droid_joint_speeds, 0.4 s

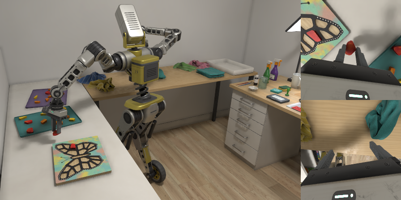R joints -8 110 27 120 -64 95 -142, 321 -338 257, 0 0 -100, 0 -100 0, 110. L joints 49 142 -112 93 123 -39 36, -75 669 73, -3 17 -99, 98 21 1, 30. Torso joints 392. Base. Camera -1236 1160 750, 64 -66 -39, -72 -70 1

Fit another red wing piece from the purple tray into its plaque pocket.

[0.00, 0.00, 0.00, 0.00, 0.00, 0.00, 0.00, 0.00, 0.21, 0.21, -0.63, -0.38, 0.53, 0.07, -0.62, 1.00, 0.000, 0.000, 0.000, 0.000]
